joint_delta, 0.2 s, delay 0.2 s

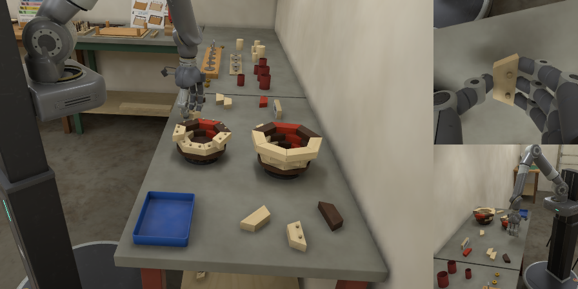R joints 29 36 27 124 -44 32 -13, 493 -35 73, 0 0 -100, 86 51 0, 29, tips 0 -29 175, 30 24 177, 0 23 178, -30 23 178. Torso joints 865. Base. Camera -254 -986 610, 60 63 -49, 74 -67 3

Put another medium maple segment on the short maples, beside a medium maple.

R561406475539623524632484t500526489i500485496m500486495r500485496 B500500500
